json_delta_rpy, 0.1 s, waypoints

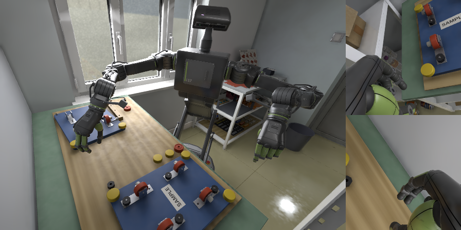R 654 -244 130, 1 -1 -100, 100 -7 1, 38, tips 15 20 124, 23 73 126, 7 74 125, -10 40 66, -21 39 60. L 477 333 176, 0 0 -100, -99 17 0, 14, tips 15 -26 124, 15 -67 125, 6 -43 74, -9 -40 66, -21 -39 59. Base. Camera 972 176 565, -81 -28 -52, -37 93 8

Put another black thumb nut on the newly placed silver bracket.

{"right": {"position": {"x": 20.7, "y": 44.0, "z": -9.2}, "rotation": {"roll": 0.1, "pitch": 0.1, "yaw": -1.9}, "thumb": {"thumb_x": -0.1, "thumb_y": 0.2, "thumb_z": 0.0}, "index": {"index_x": 0.0, "index_y": -0.1, "index_z": 0.0}, "middle": {"middle_x": 0.0, "middle_y": -0.1, "middle_z": 0.0}, "ring": {"ring_x": -0.1, "ring_y": 0.2, "ring_z": -0.4}, "little": {"little_x": -0.3, "little_y": 0.2, "little_z": -0.8}}, "left": {"position": {"x": -0.1, "y": 0.2, "z": 0.1}, "rotation": {"roll": -0.3, "pitch": -0.2, "yaw": 0.3}, "thumb": {"thumb_x": -0.7, "thumb_y": 0.2, "thumb_z": -0.1}, "index": {"index_x": -0.7, "index_y": -1.2, "index_z": -0.4}, "middle": {"middle_x": -0.1, "middle_y": -0.1, "middle_z": 0.1}, "ring": {"ring_x": 0.0, "ring_y": 0.0, "ring_z": 0.1}, "little": {"little_x": -0.2, "little_y": 0.0, "little_z": 0.9}}, "base": {"forward": 0.0, "left": -0.1, "turn_left": 0.0}}
